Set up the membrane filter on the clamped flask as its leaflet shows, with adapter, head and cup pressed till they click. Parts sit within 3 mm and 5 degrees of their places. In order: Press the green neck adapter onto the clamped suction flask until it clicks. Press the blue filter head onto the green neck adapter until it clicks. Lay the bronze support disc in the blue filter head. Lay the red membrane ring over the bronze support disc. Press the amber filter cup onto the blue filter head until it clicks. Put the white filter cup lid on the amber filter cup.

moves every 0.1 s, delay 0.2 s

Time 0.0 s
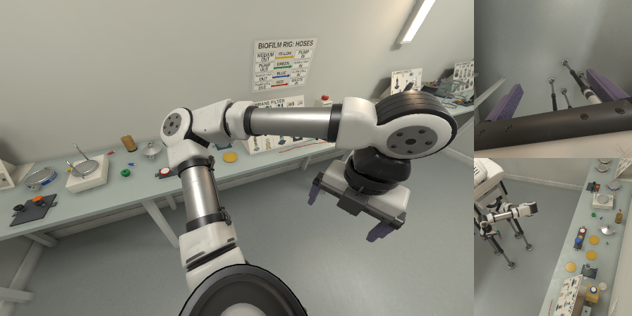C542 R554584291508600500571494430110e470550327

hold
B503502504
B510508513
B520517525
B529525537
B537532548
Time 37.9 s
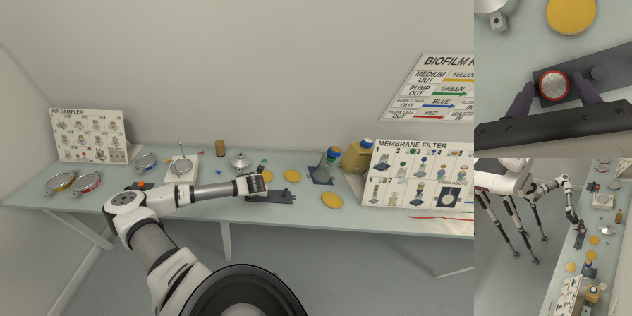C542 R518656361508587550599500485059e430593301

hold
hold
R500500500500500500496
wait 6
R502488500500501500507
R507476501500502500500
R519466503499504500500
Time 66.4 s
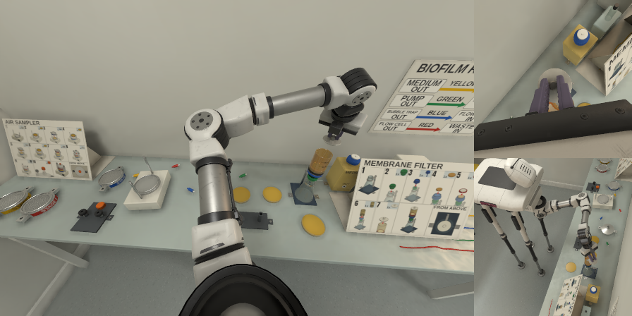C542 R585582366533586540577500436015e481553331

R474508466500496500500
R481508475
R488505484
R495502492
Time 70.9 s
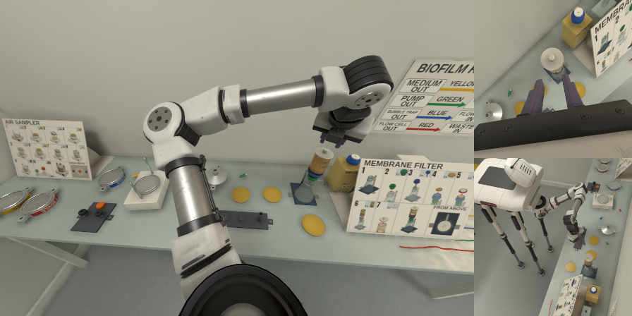C542 R569573345529586543582500443032e465546322

hold
hold
hold
hold
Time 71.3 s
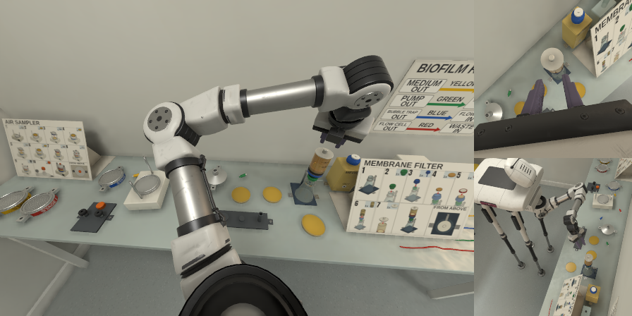C542 R569573345529586543582500443032e465546323

done
